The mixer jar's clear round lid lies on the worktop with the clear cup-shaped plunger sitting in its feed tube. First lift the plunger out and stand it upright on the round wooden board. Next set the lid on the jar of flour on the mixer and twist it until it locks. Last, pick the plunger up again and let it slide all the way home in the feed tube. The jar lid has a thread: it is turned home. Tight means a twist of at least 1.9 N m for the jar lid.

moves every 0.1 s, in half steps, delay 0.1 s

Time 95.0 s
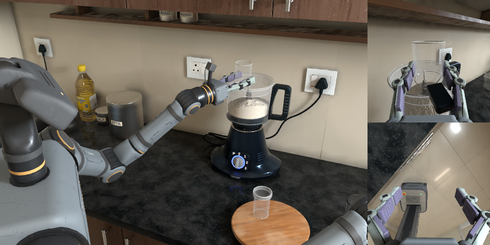C526 R583677387500600500533500406106e511647362 L544607547583486554554499416055e432659497

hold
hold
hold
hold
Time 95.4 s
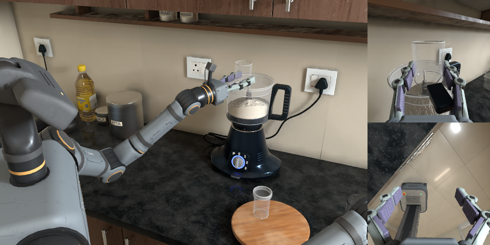C526 R583677387500600500533500406106e511647362 L544607547583486554554499416055e432659497

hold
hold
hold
L506502501
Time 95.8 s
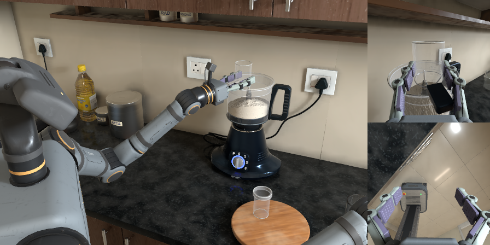C526 R583677387500600500533500406106e511647362 L544607547583486554554499416055e432659497

L504498497497502496529
L504496497
hold
L497496496499502497500
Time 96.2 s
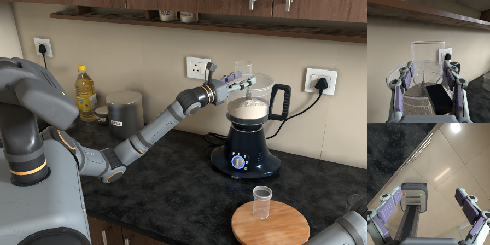C526 R584677387500600500533500406106e511648361 L546607547583486553554498416070e433659497

hold
R496496500 L492498498
L495496497
L488486492
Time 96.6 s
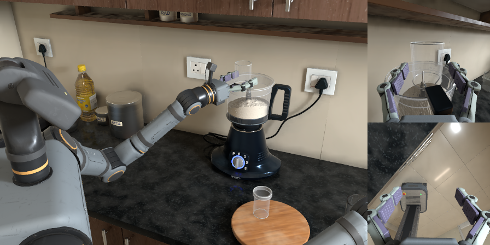C526 R584677387500600500533500406106e511648362 L545607547584486553553497415084e432659497

L480474483
L469468473499504502500
L461468458498508504500
R496496498 L453468433496516507500
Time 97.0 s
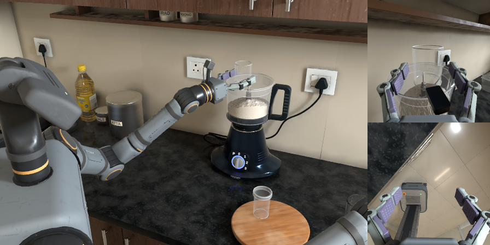C526 R584677387500600500533500406106e511648361 L542604545584486552552497415084e427657500

L447470406495524513500
L454478383494534517500
L469490367495540520500
L493514364495544520500
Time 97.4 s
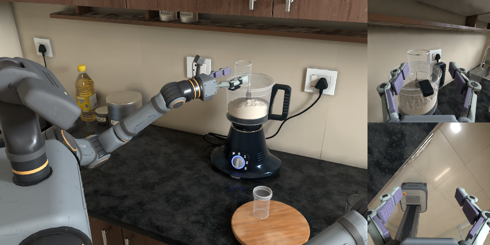C526 R584677387500600500533500406106e511647362 L535600531591492541541498409084e413646509

L515536369495548518500
R499500497 L533560378496550516500
L542578387497550514500
L544592397499548511500
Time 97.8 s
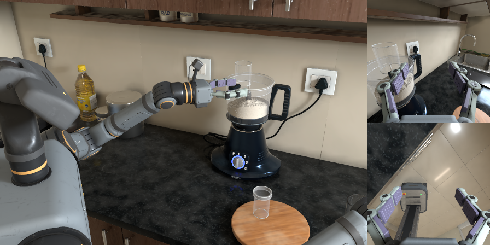C526 R584677387500600500533500406106e511647362 L537606511598503518518498402084e414650507

L542602405500548509500
L537612413502546505500
L530620419502544505500
L521626428503542504500
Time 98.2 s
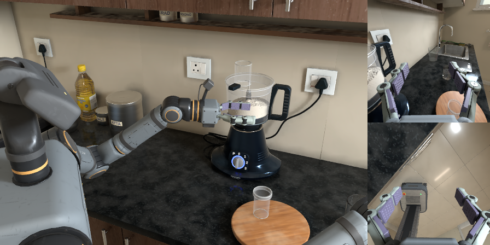C526 R584677387500600500533500406106e511648362 L544622497599508493493499400084e419663497

L512630432501540503500
L500634437502538501500
L491634442500536500500
L483634449500534500500
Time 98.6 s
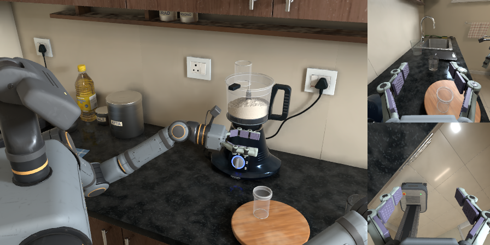C526 R584677387500600500533500406106e511648361 L546643486596509472472500404084e418672488

L479628453500530500500
L482610460501522498500
L489584468501516498500
L496550478
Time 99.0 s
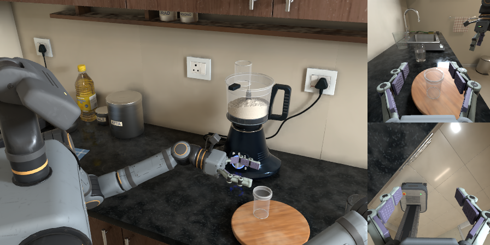C526 R584677387500600500533500406106e511648361 L544663479590508458458500409084e416677481

L499524488
hold
hold
L498498499
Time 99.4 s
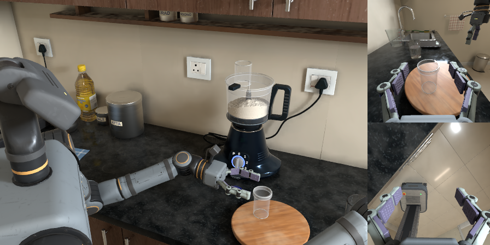C526 R584677387500600500533500406106e511648361 L544667478589508456456500410084e416678479

hold
hold
hold
L498498499
L500498500
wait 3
